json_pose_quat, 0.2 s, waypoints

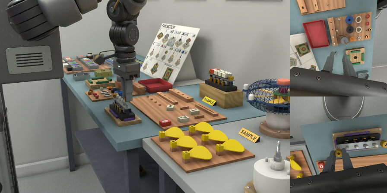R 339 -83 946, 0 0 -100, -17 98 0, 19. L 450 350 1074, 0 0 -100, -95 31 0, 24. Base. Camera 69 -1175 1274, 28 92 -28, 95 -30 -3
{"right": {"position": [0.339, -0.083, 0.946], "rotation": [0.001, -0.087, 0.996, 0.000], "gripper": 0.019}, "left": {"position": [0.450, 0.350, 1.074], "rotation": [0.000, 0.588, -0.809, -0.002], "gripper": 0.024}, "base": [0.000, 0.000, 0.000]}

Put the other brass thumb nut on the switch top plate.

{"right": {"position": [0.337, -0.082, 0.941], "rotation": [0.001, -0.117, 0.993, 0.000], "gripper": 0.000}}
